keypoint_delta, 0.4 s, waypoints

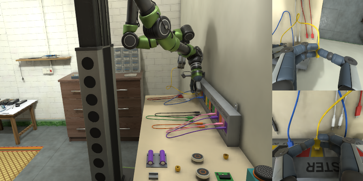R 324 368 1160, -1 100 2, -1 -2 100, 9, tips 0 -16 127, 12 9 130, -12 12 130. L 273 250 1363, -15 99 -7, 2 7 100, 0, tips 0 9 125, 12 -7 129, -12 -9 130. Base. Camera 1225, -1 27 96, 100 5 0

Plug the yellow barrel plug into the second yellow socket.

R506499499499500510500500492t500504498i500496498m500496498 L501500500t500483488i500515490m500518488 B500500500
